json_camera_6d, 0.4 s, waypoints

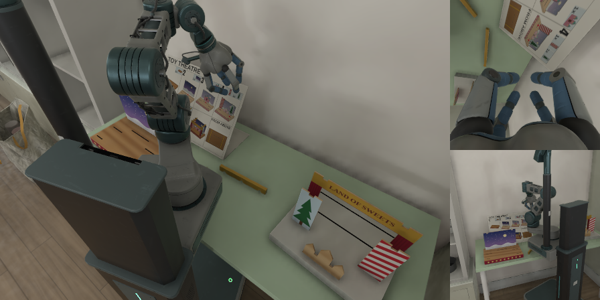R 20 -216 876, 43 52 74, 76 -65 0, 37, tips 0 -28 157, 29 0 158, 0 28 157, -29 0 157. Base. Camera 809, 0 -71 -71
{"arm": {"position": [0.020, -0.216, 0.876], "rotation": [-0.480, -0.561, 0.675, 0.763, -0.646, 0.005], "gripper": 0.037, "thumb": [0.000, -0.028, 0.157], "index": [0.029, 0.000, 0.158], "middle": [0.000, 0.028, 0.157], "ring": [-0.029, 0.000, 0.157]}, "base": [0.000, 0.000, 0.000]}

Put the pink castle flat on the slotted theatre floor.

{"arm": {"position": [0.132, -0.169, 0.808], "rotation": [-0.061, -0.732, 0.679, 0.878, -0.362, -0.311], "gripper": 0.038, "thumb": [0.000, -0.028, 0.158], "index": [0.029, 0.000, 0.158], "middle": [0.000, 0.028, 0.158], "ring": [-0.028, 0.000, 0.157]}, "base": [0.000, 0.000, 0.000]}
